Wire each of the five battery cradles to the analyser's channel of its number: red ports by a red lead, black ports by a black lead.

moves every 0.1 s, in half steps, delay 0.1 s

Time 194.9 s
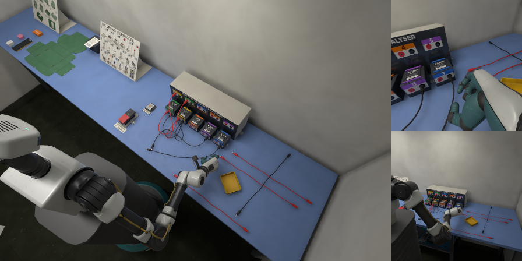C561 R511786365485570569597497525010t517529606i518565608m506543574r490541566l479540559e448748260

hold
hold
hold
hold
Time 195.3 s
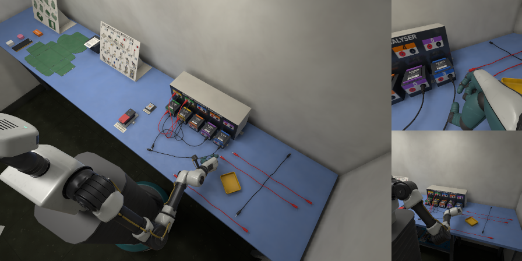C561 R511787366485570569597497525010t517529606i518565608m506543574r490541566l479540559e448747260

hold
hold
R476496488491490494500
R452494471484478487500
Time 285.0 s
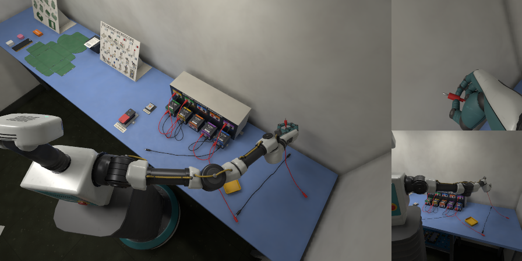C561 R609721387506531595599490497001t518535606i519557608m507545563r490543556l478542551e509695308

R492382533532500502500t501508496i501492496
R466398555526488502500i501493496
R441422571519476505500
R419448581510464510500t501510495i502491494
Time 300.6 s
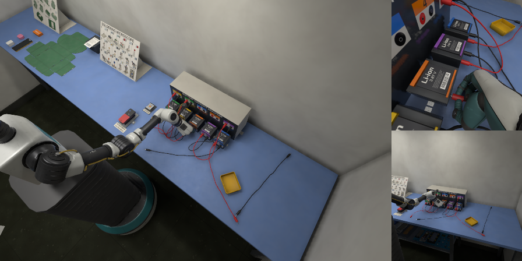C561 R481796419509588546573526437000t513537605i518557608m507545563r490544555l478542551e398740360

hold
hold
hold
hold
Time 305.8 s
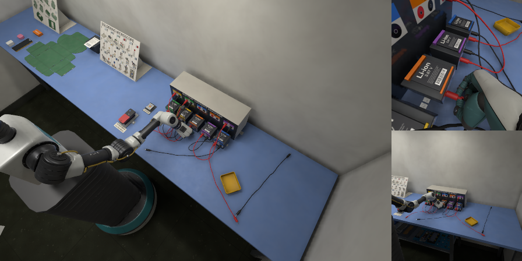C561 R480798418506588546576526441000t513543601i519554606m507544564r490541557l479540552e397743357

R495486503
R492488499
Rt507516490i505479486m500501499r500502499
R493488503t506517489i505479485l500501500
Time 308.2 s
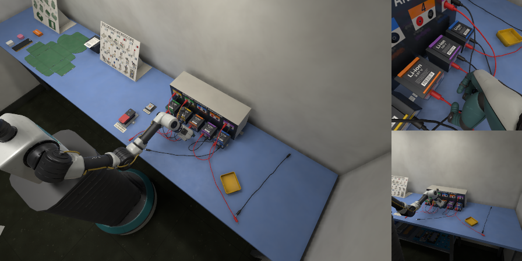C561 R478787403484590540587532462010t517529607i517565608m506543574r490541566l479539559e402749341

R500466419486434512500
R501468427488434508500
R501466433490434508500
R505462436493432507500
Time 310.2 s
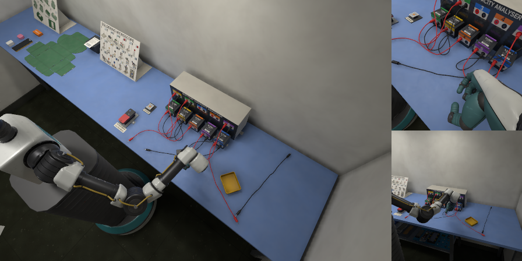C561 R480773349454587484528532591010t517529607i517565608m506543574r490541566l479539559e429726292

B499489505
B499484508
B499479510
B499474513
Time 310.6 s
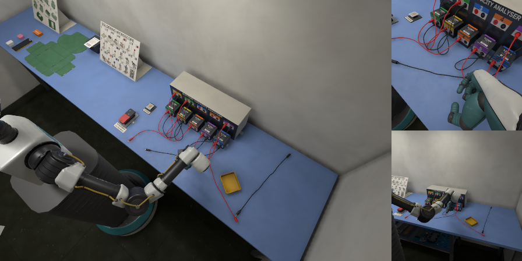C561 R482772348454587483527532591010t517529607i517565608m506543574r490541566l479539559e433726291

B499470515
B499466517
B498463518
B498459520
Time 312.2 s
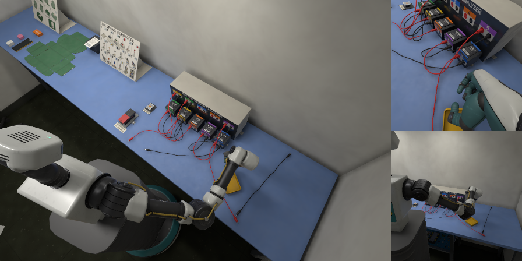C561 R536772347459587472504532595010t517529607i517565608m506543574r490541566l479539559e504727279

B499465518
B498469515
B499472513
B499476511
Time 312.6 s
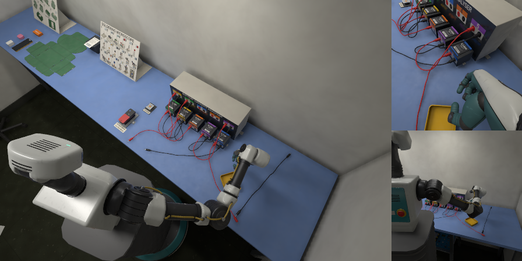C561 R546773349461587470499532595010t517529607i517565608m506543574r490541566l479539559e514727279

B499481509
B499487507
B500492505
hold
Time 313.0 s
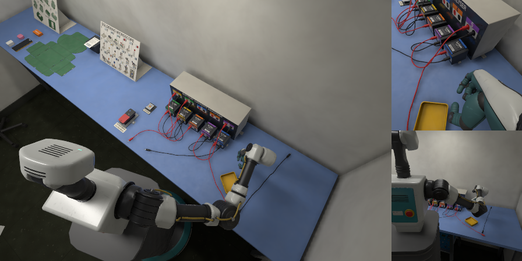C561 R552773349461587469496532595010t517529607i517565608m506543574r490541566l479539559e523727279

hold
hold
hold
hold
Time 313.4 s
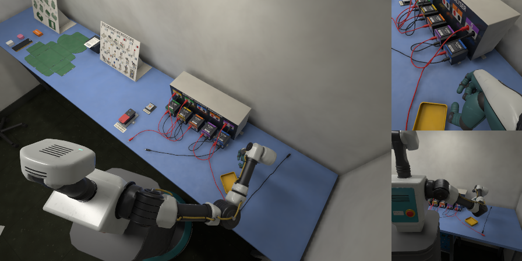C561 R552772350462587469496532595010t517529607i517565608m506543574r490541566l479539559e523726279

R498504475502486502500
R497512449503472505500
R498518420505456507500
R496522404508448510500
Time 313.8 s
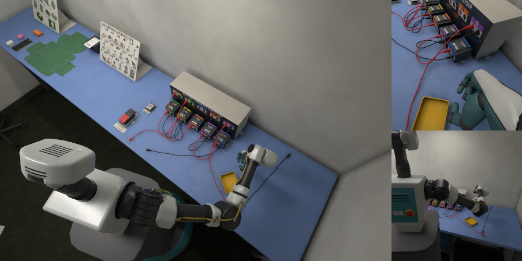C561 R552775343464587466483530594010t517529607i517565608m506543574r490541566l479539559e525724274

R496522394512446514500
R498524386511448516500
R497526388512454514500
R499528390512462514500
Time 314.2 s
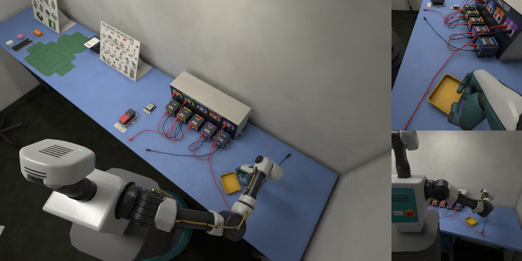C561 R552780321470587460448520583010t517529607i517565608m506543574r490541566l479539559e527718265

R499532390512470512500
R500536396512476512500
R497538410513482508500
R495540436513490504500
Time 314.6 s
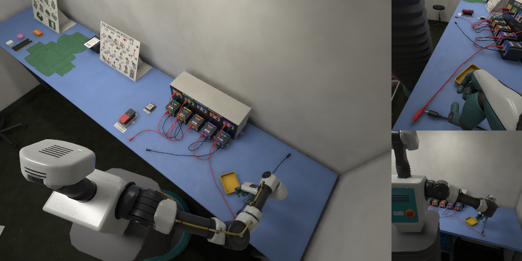C561 R553787301471587461432509573010t517529607i517565608m506543574r490541566l479539559e528714259

R495538461514496498500
R495532485515498496500
R496518497511500498500
hold
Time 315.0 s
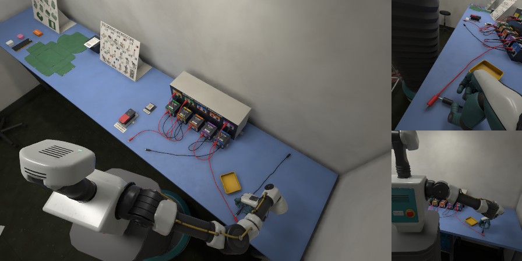C561 R553796292472591470428500570010t517529607i517565608m506543574r490541566l479539559e526715256

hold
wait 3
R496496501
R494494501
hold
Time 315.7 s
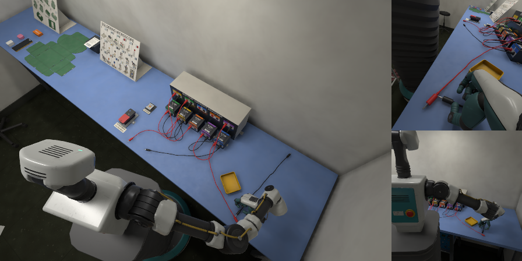C561 R553796293472591471429500570010t517529607i517565608m506543574r490541566l479539559e526715256

hold
hold
R493512491t500498500i500502500
R491526480500502500500
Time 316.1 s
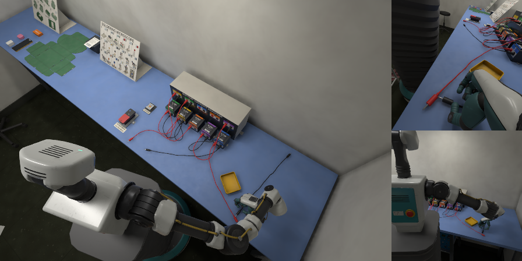C561 R553796293472591471429500570010t517529607i517565608m506543574r490541566l479539559e526715256

R493532483
R495526491
R496514499
R496502501
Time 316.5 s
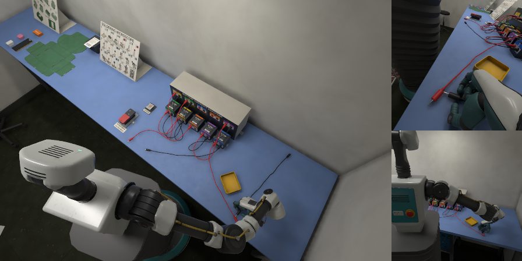C561 R552802289471591472429500571013t517527607i517567608m506543574r490541566l479539559e524720257

hold
hold
hold
Rt500505500i500495500
hold
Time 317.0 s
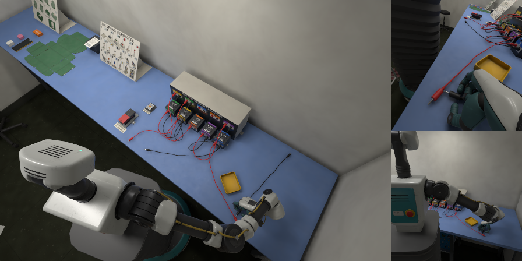C561 R552803290471591471429500571012t518527606i517566608m506543574r490541566l479539559e524720257

Ri501495500
Ri501495500
Ri501495500
Rt499498500i500495500
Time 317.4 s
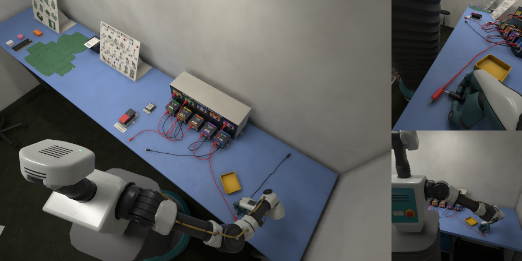C561 R552803290471591471429500571005t518532606i518560608m506543574r490541566l479539559e524720257

Rt499496500i500495500
Ri501495500
Rt500498500i501495500
Ri500499499
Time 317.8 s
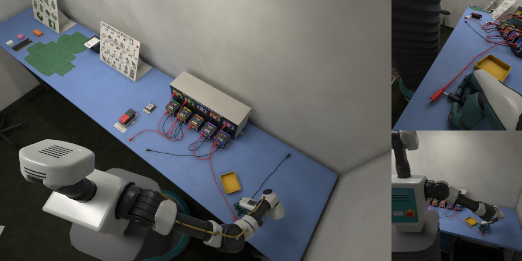C561 R552803290471591471429500571005t517528606i519555608m506543574r490541566l479539559e524720257

Rt501506498i501496497m500500498r500500499l500500499
Rt501512496i501491494m500500497r500500497l500500497
Rt501515494i502488492m500500497
Rt501508496i502491494m500500497r500500497
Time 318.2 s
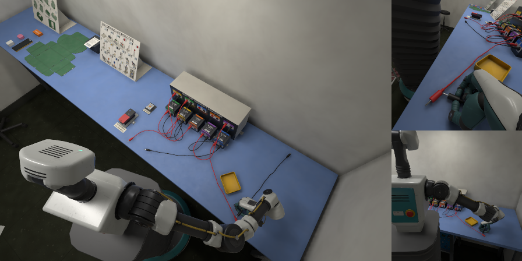C561 R552803289471591471429500571001t518533606i519555608m506543572r490540563l479539557e524720257

R498486502496500501500t500503498i501493496m500500497r500500497l501501498
R499470504491498503500m500500497l501501498
R508446512486498502500m500500497r500500497l501501498
R520426526480500499500i502492495m500500497r500500497l500500498
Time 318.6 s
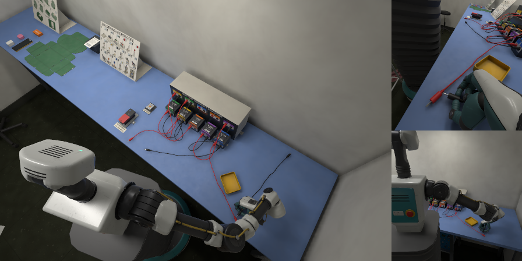C561 R553798290470589466429503570001t518534606i519555608m507544568r490540561l479540555e525718258

R530408540477504494500
R536398551475512490500m500500497r500501497l500500498
R536394559472524487500
R533394567470538487500
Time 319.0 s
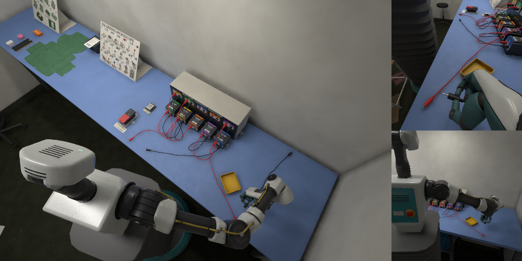C561 R560779299472584453435520574001t518534606i520555608m507544565r491541557l479540552e529712262

R529402568471550489500m500501498r499501499l500501499
R521414565473558491500
R516428558476562496500t500503498i501491495r499501499
R515436555478564498500t500502498i501492495m500501499r500501499l500501499
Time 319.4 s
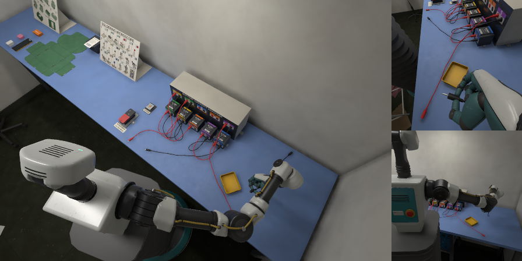C561 R565763311461577450463537586001t518534606i520555608m507544563r490542556l478541551e531710267

R513440555480566501500
R511444553481564503500t500503497i500491494
R515442551481566505500t500502498i500492495
R516446549481566505500
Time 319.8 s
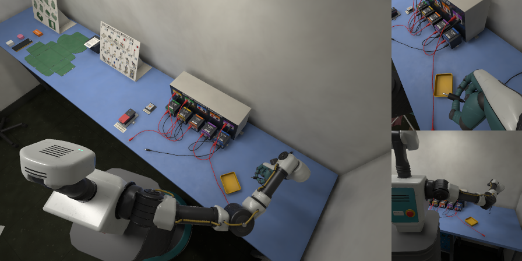C561 R568749324437570465508551586002t517533606i519555608m507545562r490543556l478542551e533708274

R518448548483566503500
R522450547484566501500
R527448545484566501500
R531450544484566499500
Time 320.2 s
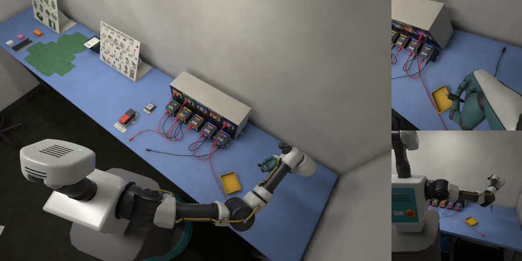C561 R573739335425565489543561567002t517533606i519555608m507545562r490543556l478542551e533706278

R534452540487566496500
R539452535489566492500
R542452530492566488500
R544450526494566487500
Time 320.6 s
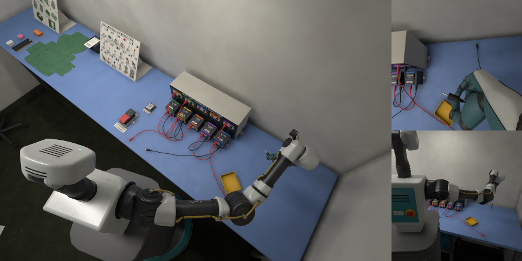C561 R582730344430569518570562535002t517533606i519555608m507545562r490543556l478542551e534704282

R546450518495568485500
R546450514497566483500
R547450508498564479500
R546448504500564478500
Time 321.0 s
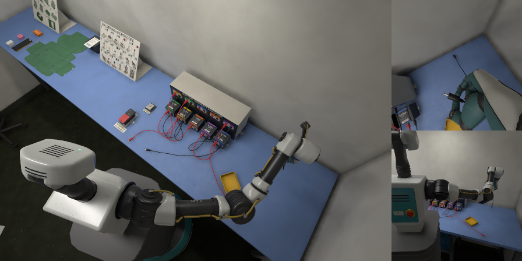C561 R592722348450576541584555501002t517533606i519555608m507545562r490543556l478542551e534704283

R541446497502564474500t500503498i502491495
R538446492505562470500i502492495
R532446489506560467500
R524446488508556467500i501491495
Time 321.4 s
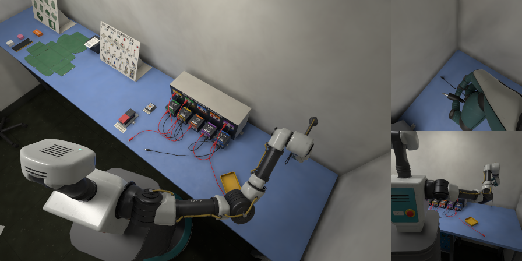C561 R604711348493581558584537460002t517534606i520555608m507545562r490543556l478542551e533705283

R516444491510554463500t500505497i501489494
R506446491513552460500t500507496i502488493
R493448495514548456500t500505496i502489493
R478448496517544450500t501507496i502488492
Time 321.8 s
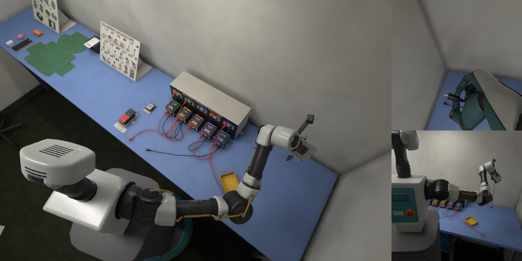C561 R608700346537571560571519433001t517534606i520555608m507545562r490543556l478542551e532709283

R459448501521538447500t501508495i502486491
R440450506524532445500t501510494i501485490
R417452512523524447500t502512493i504484489
R396454516521516449500
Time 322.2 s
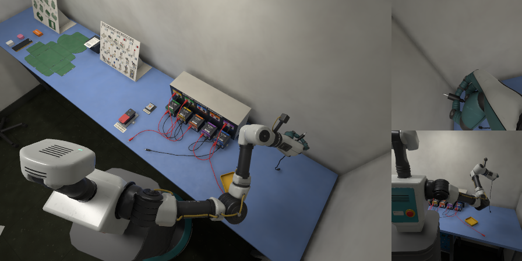C561 R600690347569545556560508420001t517534606i519555608m507545562r490543556l478542551e529717283

R383454518516508456500
R381452520510502467500
R380448522502498478500
R380442524496492487500
